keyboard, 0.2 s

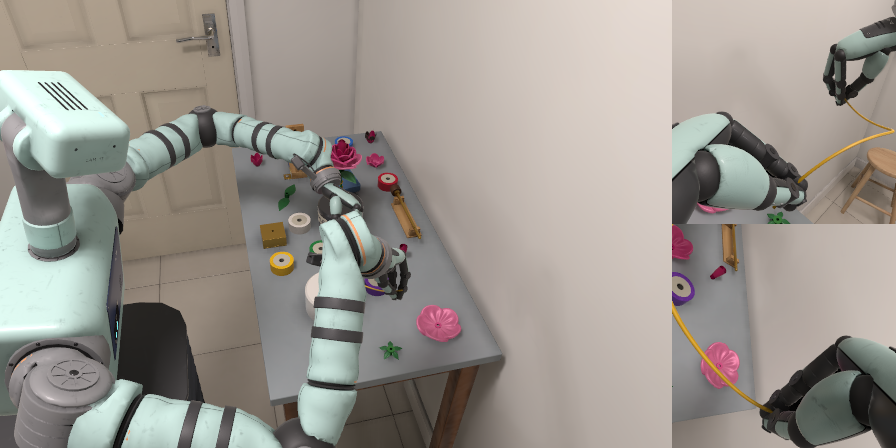R 108 697 607, 22 96 -16, 59 0 81, 0, tips 11 36 104, 17 40 105, 3 39 105. L 17 718 764, -17 57 -80, -97 6 24, 0, tips 12 -38 105, 18 -42 106, 4 -37 105. Base. Camera 1754, 1 67 75, 100 -1 0

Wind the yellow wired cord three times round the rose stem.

R> d2 r10 w8 k1 q3 l1 L> a12 r9 w4 k4 q7 j1
